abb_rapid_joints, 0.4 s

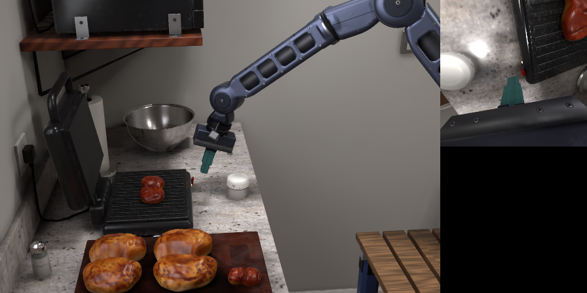R joints -55 36 13 92 0 36 65, 474 684 66, 0 30 -95, -1 95 30, 0. Camera -1015 737 798, 91 -6 -41, -7 -100 -2
MoveAbsJ [-55.4,36.4,12.8,92.4,-0.3,35.9,64.6], vmax, fine, tool0;
g_MoveTo 0.0;

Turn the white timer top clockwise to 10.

MoveAbsJ [-56.6,31.3,13.5,95.9,-6.9,51.0,55.9], vmax, fine, tool0;
g_MoveTo 43.2;
